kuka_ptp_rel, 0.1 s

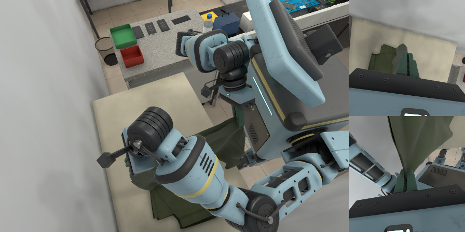R joints 108 7 -57 107 -69 84 -84, 238 106 522, -17 55 -82, 16 -80 -58, 4. L joints 113 22 -67 68 74 -104 -127, 592 177 529, 43 0 -90, 19 -98 9, 2. Torso joints 516. Base. Camera 470 333 1041, -5 -48 -88, -99 16 -3

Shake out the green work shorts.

R: GRIP(5.9)
L: GRIP(4.2)
